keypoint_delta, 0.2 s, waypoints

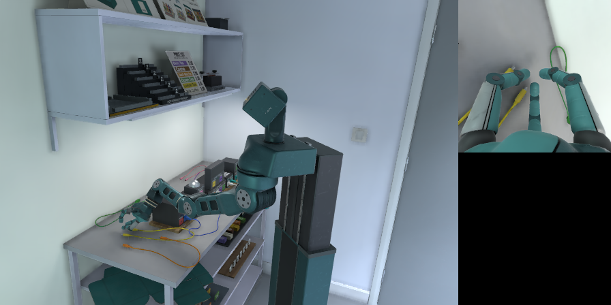R -450 785 1359, -76 63 14, -15 -39 91, 20, tips 0 -18 152, 16 9 152, -16 9 152. Base. Camera 1671, 1 30 95, 100 -4 0

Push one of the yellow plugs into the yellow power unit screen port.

R501501501499500496498496504t500500500i500500500m500500500
